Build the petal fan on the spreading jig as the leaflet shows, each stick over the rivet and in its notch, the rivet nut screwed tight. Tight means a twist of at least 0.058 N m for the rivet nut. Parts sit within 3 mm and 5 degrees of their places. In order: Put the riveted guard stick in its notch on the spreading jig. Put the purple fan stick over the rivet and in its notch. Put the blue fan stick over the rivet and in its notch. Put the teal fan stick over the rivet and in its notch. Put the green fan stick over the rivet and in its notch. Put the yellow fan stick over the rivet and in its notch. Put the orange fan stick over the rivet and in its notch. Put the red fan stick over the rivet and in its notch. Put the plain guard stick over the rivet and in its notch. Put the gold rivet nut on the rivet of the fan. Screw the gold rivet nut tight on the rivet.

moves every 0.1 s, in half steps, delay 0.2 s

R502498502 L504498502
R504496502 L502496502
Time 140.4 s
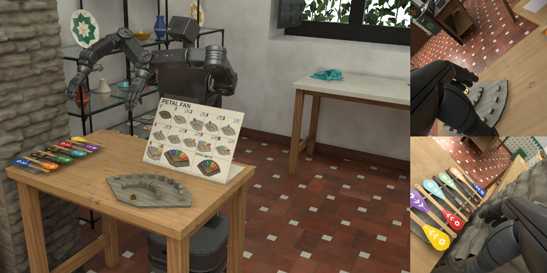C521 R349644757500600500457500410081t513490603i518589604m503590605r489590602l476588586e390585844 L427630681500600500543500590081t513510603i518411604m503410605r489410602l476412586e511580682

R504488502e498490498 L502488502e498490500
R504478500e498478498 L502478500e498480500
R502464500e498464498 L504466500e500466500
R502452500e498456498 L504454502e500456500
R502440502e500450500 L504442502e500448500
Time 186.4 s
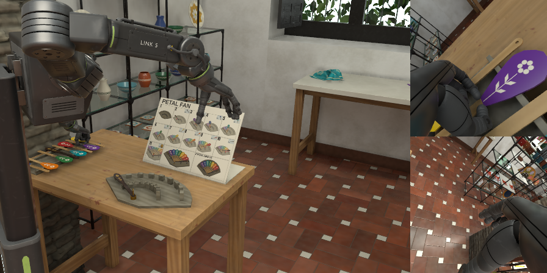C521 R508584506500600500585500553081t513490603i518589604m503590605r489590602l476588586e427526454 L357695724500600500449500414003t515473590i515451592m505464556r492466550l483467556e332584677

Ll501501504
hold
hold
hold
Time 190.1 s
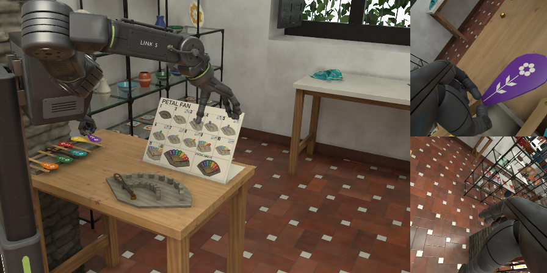C521 R508584506500600500585500553081t513490603i518589604m503590605r489590602l476588586e427526454 L366680719499600500425500433003t514473590i515451592m505464556r492466550l482465580e326571677

L527500480500528498500
L525500480500528500500
L527498480500528500500
L527498480500530500500
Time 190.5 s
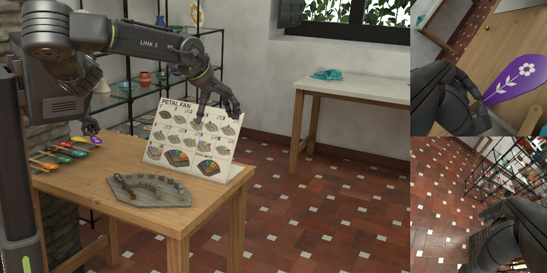C521 R508584506500600500585500553081t513490603i518589604m503590605r489590602l476588586e427526454 L371680716500600500416500446003t514473590i515451592m505464556r492466550l482465580e327571678

L527498478500530500500
L527500476500532500500
L529500476500532500500
L530500474500536500500
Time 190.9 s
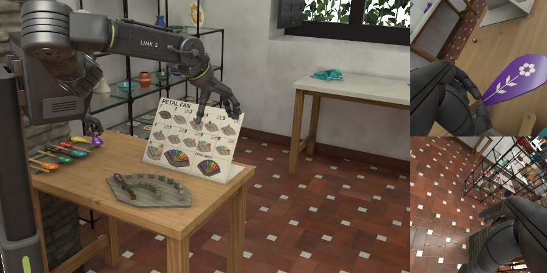C521 R508584506500600500585500553081t513490603i518589604m503590605r489590602l476588586e427526454 L375680713500600500409500460003t514473590i515451592m505464556r492466550l482465580e328572678

L532500474500538500500
L536500470498542500500
L538498468498544500500
L544498463498550500500
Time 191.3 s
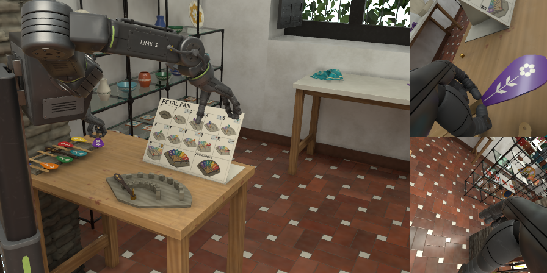C521 R508584506500600500585500553081t513490603i518589604m503590605r489590602l476588586e427526454 L380680709500600500403500477003t514473590i515451592m505464556r492466550l482465580e330573679

L547498457500558500500
L553500449500568500500
L560500440500576500500
L568500430500590500500
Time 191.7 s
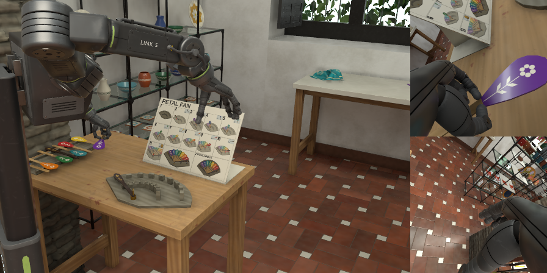C521 R508584506500600500585500553081t513490603i518589604m503590605r489590602l476588586e427526454 L387680704500600500400500504003t514473590i515451592m505464556r492466550l482465580e333575680

L575498419500602500500e573518522
L580498407500614500500
L582498397498622500500
L581498387498628500500
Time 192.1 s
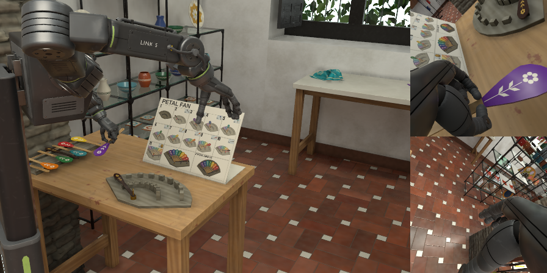C521 R508584506500600500585500553081t513490603i518589604m503590605r489590602l476588586e427526454 L397680693500600500412500548003t514473590i515451592m505464556r492466550l482465580e340578682

L579498381500632502500
L575498375500634500500
L570498369500636500500e652514491
L566500366498636500500
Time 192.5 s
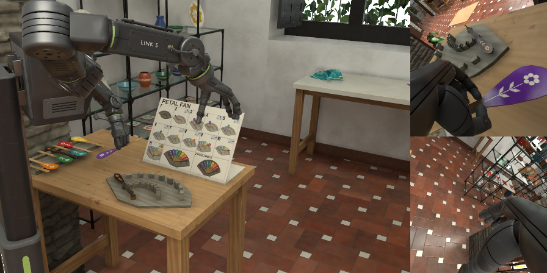C521 R508584506500600500585500553081t513490603i518589604m503590605r489590602l476588586e427526454 L410680676500600500462500593003t514473590i515451592m505464556r492466550l482465580e357581685

L560502360498636502500
L553506356500636502500
L547508357500632500500
L538510365500620500500
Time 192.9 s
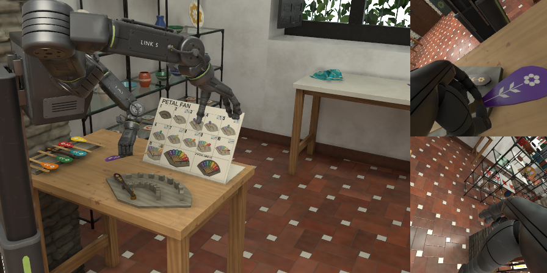C521 R508584506500600500585500553081t513490603i518589604m503590605r489590602l476588586e427526454 L420680655500600500535500594003t514473590i515451592m505464556r492466550l482465580e381583682

L529510382500604500500
L520510405500582500500
L514508429500562500500
L505504456498538500500
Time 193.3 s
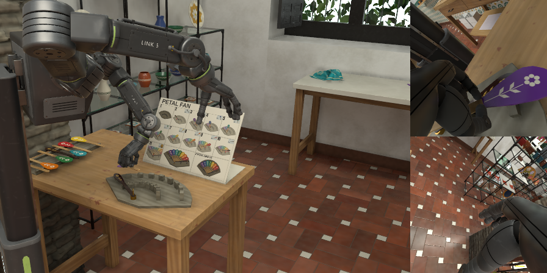C521 R508584506500600500585500553081t513490603i518589604m503590605r489590602l476588586e427526454 L427682634499600500586500551002t514473590i515451592m505464556r492466550l482465580e405587671

hold
Ll499498503
hold
L498500500l499498503
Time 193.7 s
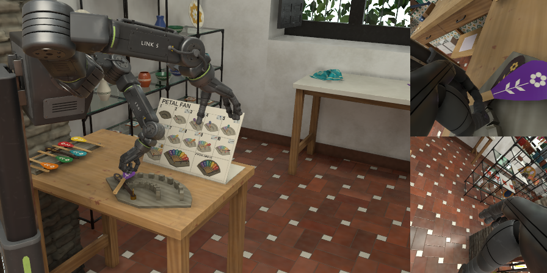C521 R508584506500600500585500553081t513490603i518589604m503590605r489590602l476588586e427526454 L429683625499600500597501525000t515467587i516457589m505464555r492466550l482465580e413589663

Ll499498503
Ll499498503
L498496504500496500500t500506504i499492503m500500507r500500505l503507489
L499490516500484500500t500510504i498488503l503508469
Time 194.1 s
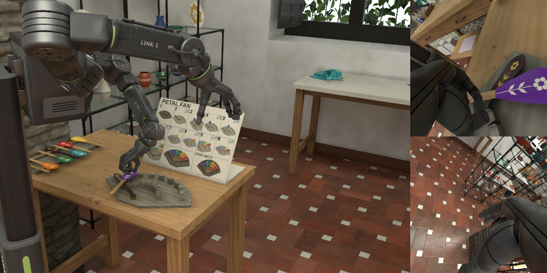C521 R508584506500600500585500553081t513490603i518589604m503590605r489590602l476588586e427526454 L429683624499600500597501524000t515467587i516457589m505464555r492466550l481462584e413589663

L502486534500468500500l501505469
L503484554500446500500l498497481
L505486574500426500500t500502500l499497494
L507488588500402500500l500499498
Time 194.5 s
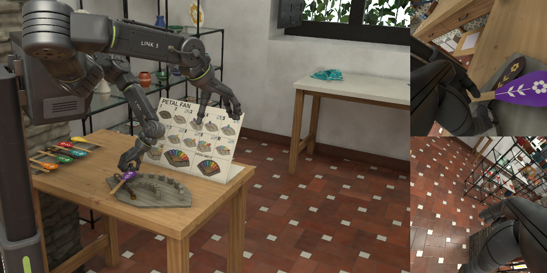C521 R508584506500600500585500553081t513490603i518589604m503590605r489590602l476588586e427526454 L430682626499600500595501531007t515475591i515446592m505464562r492466555l483470557e412588664

L508492596500386498500l500500499
L508496596500376498500l500500499
L503498590500372498500
L501500576500372500500
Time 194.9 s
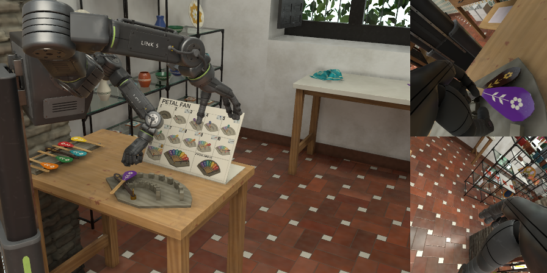C521 R508584506500600500585500553081t513490603i518589604m503590605r489590602l476588586e427526454 L431680638499600499571501571009t515476591i514445592m505464562r492466555l482467551e400587673

L498500560500374500500
L497500542498382500500
L495498524498390498500e419484521
L493498508498402498500
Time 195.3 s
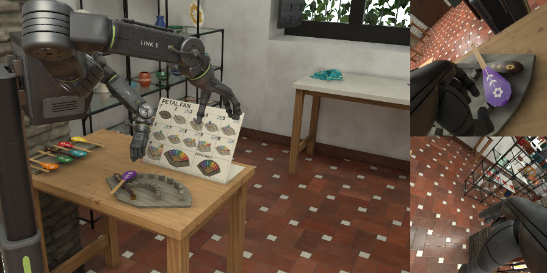C521 R508584506500600500585500553081t513490603i518589604m503590605r489590602l476588586e427526454 L432680651499600499508501600010t515477591i514445592m505464562r492466555l482467550e384586681

L490498495500414498500
L489498483498426500500
L488498475498436500500
L488498471498444500500
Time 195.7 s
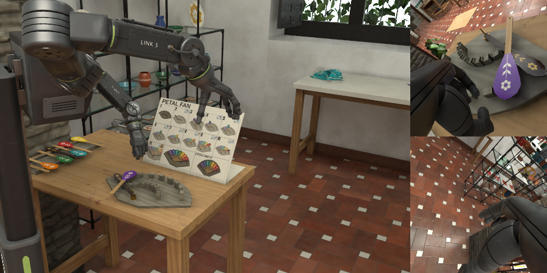C521 R508584506500600500585500553081t513490603i518589604m503590605r489590602l476588586e427526454 L432680654500600499453501588010t515477591i514445592m505464562r492466555l482467550e372584684

L488498469500452498500
L488500467500460498500
L488498465498464498500
L490498463498468500500
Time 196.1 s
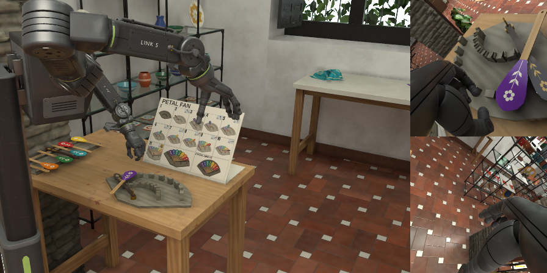C521 R508584506500600500585500553081t513490603i518589604m503590605r489590602l476588586e427526454 L430680650500600498427501568010t515477591i514445592m505464562r492466555l482467550e370580685

L488500463498468500500e536486498
L485504459500470500500e524500497
L483510451500468502500e514522493
L478516441500466502500e506536492
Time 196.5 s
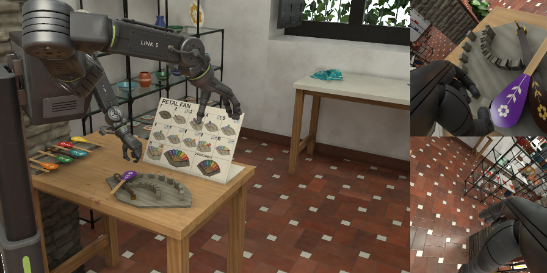C521 R508584506500600500585500553081t513490603i518589604m503590605r489590602l476588586e427526454 L429680644501600497415503553010t515477591i514445592m505464562r492466555l482467550e377575685

L478524433500466502500e499554488
L480526433500468500500e491564485
L482526437500472500500e487566483
L485522447500480500500e485558483
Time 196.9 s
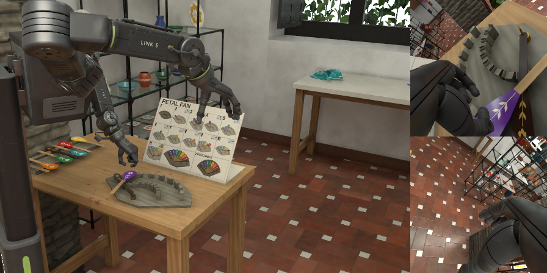C521 R508584506500600500585500553081t513490603i518589604m503590605r489590602l476588586e427526454 L426682636501600497407502536010t515477591i514445592m505464562r492466555l482467550e378580684

L488516461500486500500
L491510477
hold
hold
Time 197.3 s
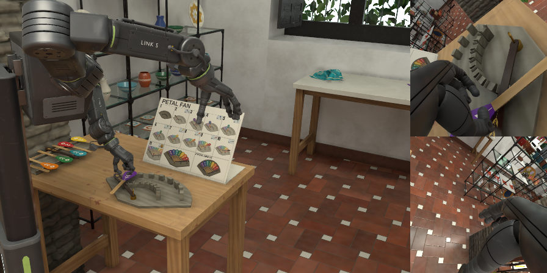C521 R508584506500600500585500553081t513490603i518589604m503590605r489590602l476588586e427526454 L424686627501600498403501524010t515477591i514445592m505464562r492466555l482467550e377589681

hold
hold
hold
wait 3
L500510502498500500500
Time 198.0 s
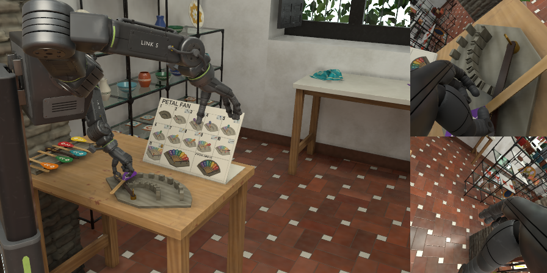C521 R508584506500600500585500553081t513490603i518589604m503590605r489590602l476588586e427526454 L423687626501600498403501523010t515477591i514445592m505464562r492466555l482467550e376591681

L500520502496502502500e496512496
L500528502e494522492
L498528500e489524491
L498522500e488522493
L498516500e486518493
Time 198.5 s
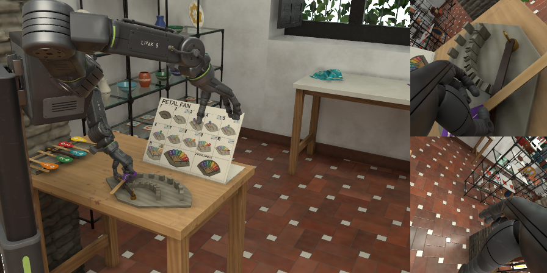C521 R508584506500600500585500553081t513490603i518589604m503590605r489590602l476588586e427526454 L424689626500600496403501523010t515477591i514445592m505464562r492466555l482467550e376592680

hold
hold
hold
hold
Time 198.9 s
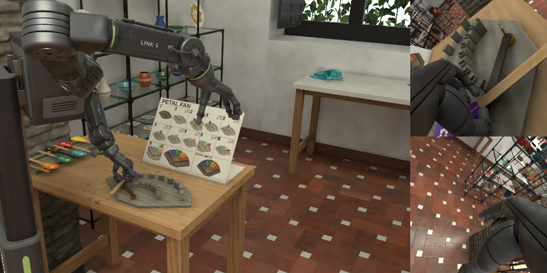C521 R508584506500600500585500553081t513490603i518589604m503590605r489590602l476588586e427526454 L424692626500600496403501524010t515477591i514445592m505464562r492466555l482467550e374595679

Lt500497500i501504500
Lt500495500i501506500
hold
Li501506500
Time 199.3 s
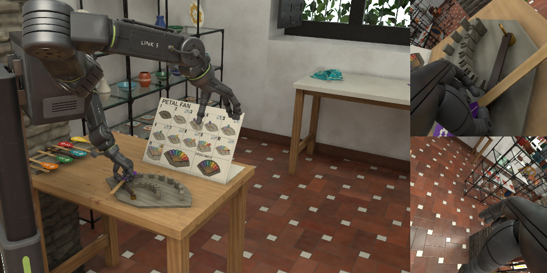C521 R508584506500600500585500553081t513490603i518589604m503590605r489590602l476588586e427526454 L424692626500600496403501524007t515475591i515447592m505464562r492466555l482467550e374596679

Lt500502500i500502499
Lt500500498i500503497m500500499r500500499l500500499
Lt500497498i500504497m500500497r500500498l500500498
Lt501495498r500500497l501500498
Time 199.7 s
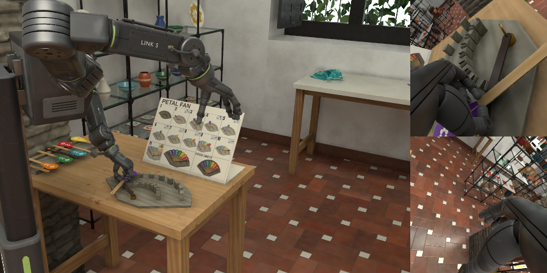C521 R508584506500600500585500553081t513490603i518589604m503590605r489590602l476588586e427526454 L424692626500600496403501523004t515474591i515451592m505464562r492466555l482467550e374595679

Lt501494498i501504499m500500497l501500498
Li501505499m500500497r500500498l501500498
Li501505498r500500498l500500498
Lm500500497r500500498l500500498
